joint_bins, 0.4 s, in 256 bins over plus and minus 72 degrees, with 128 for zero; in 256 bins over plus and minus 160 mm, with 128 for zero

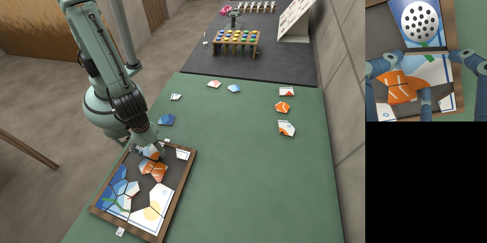R joints 21 18 122 5 36 -85, 336 -139 46, -7 2 -100, 51 86 -2, 74, tips 0 -45 147, 39 22 146, -39 22 146. Torso joints 231. Base. Camera 696 -305 596, -46 46 -76, 80 58 -14

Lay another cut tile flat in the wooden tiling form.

128 130 128 128 126 128 107 128 128 128 129 128 129 127 128 129 128 128 128 128
